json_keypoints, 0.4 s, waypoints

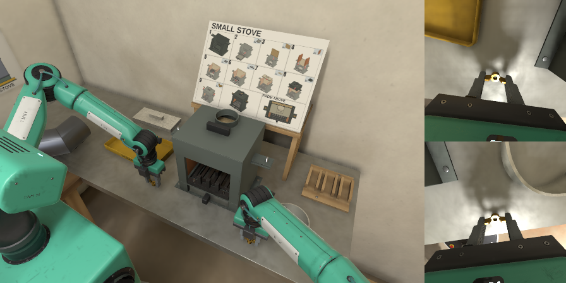R 461 -301 768, 0 0 -100, 8 -100 0, 39. L 475 129 767, -1 1 -100, 8 -100 -1, 39. Camera 38 -425 1581, 63 40 -67, 53 -85 -1
{"right": {"points": [461.1, -301.3, 887.9, 458.6, -271.9, 767.9, 463.1, -330.6, 767.8]}, "left": {"points": [476.3, 128.1, 887.2, 478.0, 99.5, 767.1, 473.0, 158.1, 767.4]}}

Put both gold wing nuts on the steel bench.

{"right": {"points": [459.7, -300.8, 876.7, 459.0, -290.7, 756.7, 460.8, -311.7, 756.8]}, "left": {"points": [475.9, 128.4, 877.4, 477.0, 105.0, 757.1, 473.0, 154.0, 757.6]}}
